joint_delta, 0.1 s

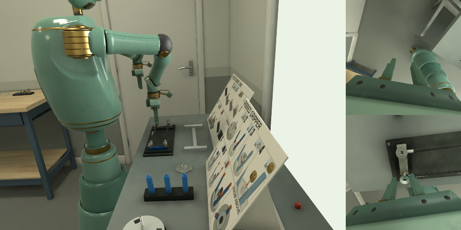R joints 89 -7 -130 91 -112 59 -84, 325 45 63, 0 0 -100, -18 -98 0, 34. L joints 54 90 -74 123 101 -84 59, 301 422 172, 0 0 -100, 0 -100 0, 40. Torso joints 463. Base. Camera 126 -1168 508, 22 92 -33, 96 -26 -8

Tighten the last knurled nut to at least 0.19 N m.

R502498498499506498232500 L500501500500500500500500
